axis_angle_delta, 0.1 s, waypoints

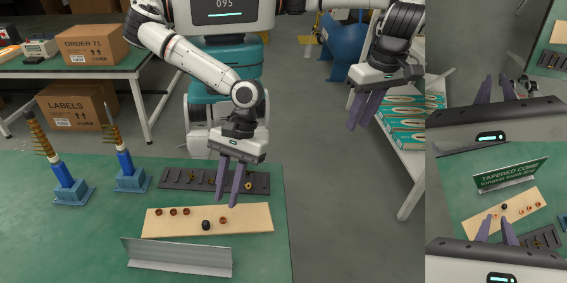R 601 -27 77, 33 -22 -92, -56 -83 0, 28. L 457 324 177, -10 -3 -99, 21 -98 0, 26. Base. Camera 1028 -31 590, -79 -3 -62, 1 100 -6

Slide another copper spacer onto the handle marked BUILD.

right position: 1.0 -1.0 -2.0
left position: 0.0 -0.1 -0.1; rotation: -0.28 0.10 -0.96 0.4
base: 0.0 0.0 0.0
